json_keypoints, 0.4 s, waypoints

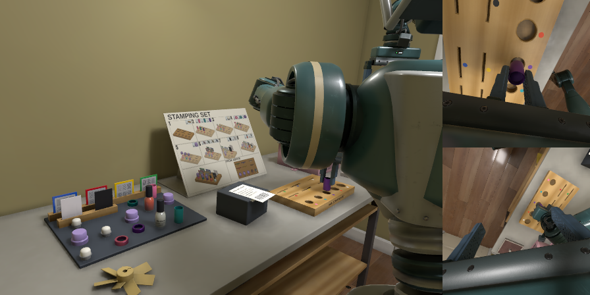R 411 -69 379, 0 0 -100, 0 100 0, 110. L 529 27 74, 1 0 -100, -63 -77 0, 24. Base. Camera -482 317 414, 97 8 -24, 9 -99 5
{"right": {"points": [410.9, -68.7, 498.7, 410.9, -133.6, 378.7, 410.9, -3.6, 378.7]}, "left": {"points": [527.6, 27.0, 193.6, 514.6, 9.5, 73.6, 542.5, 43.8, 73.7]}, "base": [0.0, 0.0, 0.000]}

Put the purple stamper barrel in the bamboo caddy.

{"right": {"points": [410.6, -68.4, 498.6, 410.7, -133.4, 378.5, 410.7, -3.4, 378.6]}, "left": {"points": [528.3, 27.6, 186.7, 516.4, 11.6, 66.7, 542.0, 42.9, 66.8]}}
